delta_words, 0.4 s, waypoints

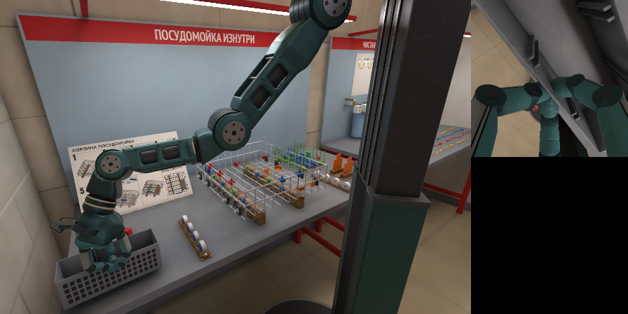R -303 414 419, -1 100 8, 49 -7 87, 0, tips 0 -6 148, 9 5 151, -6 3 149. Base. Camera 505, -1 34 94, 100 4 0

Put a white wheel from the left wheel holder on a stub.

R left 1 down 21 tipaway 1 cw 1 open 43t500527479i462478460m535480463 B500500500
